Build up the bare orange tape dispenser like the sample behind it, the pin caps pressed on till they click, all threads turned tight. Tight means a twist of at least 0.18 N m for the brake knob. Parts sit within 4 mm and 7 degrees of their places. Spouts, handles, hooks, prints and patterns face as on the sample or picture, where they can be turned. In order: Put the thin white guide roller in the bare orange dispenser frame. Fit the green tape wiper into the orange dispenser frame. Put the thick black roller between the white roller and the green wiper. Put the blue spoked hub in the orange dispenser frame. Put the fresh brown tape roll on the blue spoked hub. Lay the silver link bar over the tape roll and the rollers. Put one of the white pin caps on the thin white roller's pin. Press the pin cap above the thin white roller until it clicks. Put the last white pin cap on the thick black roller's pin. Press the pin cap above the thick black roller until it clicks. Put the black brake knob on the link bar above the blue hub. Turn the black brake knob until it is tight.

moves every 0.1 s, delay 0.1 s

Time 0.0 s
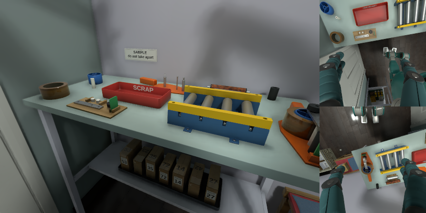C526 R548481299500600500420500560126t500425646i512574647m488574647e600434246 L459467331500600500580500440126t500575645i512426647m488426647e395421296

hold
B503498502
B509492507
B518484515
B527478521
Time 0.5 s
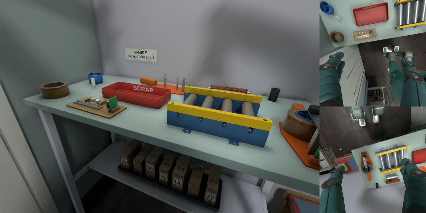C525 R549481301500600501419500559126t500425646i512574647m488574647e603435248 L460468333500600500581500441126t500575645i512426647m488426647e397422297

B533473526
B536470528
B537470529
B535472527
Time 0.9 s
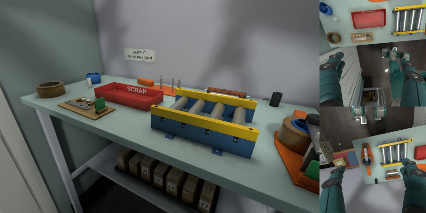C525 R551480303500600501418500557126t500425646i512574647m488574647e605433251 L462467332500600500582500442126t500575645i512426647m488426647e398420295

B530475524
B523481518
B514488512
B506495505
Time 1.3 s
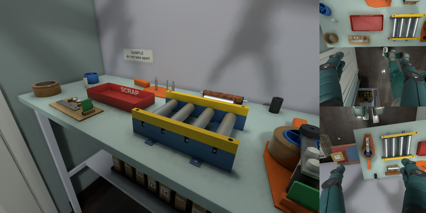C525 R549482300500600500420500560126t500425646i512574647m488574647e600435247 L460469332500600500580500440126t500575645i512426647m488426647e395422296

hold
hold
hold
hold
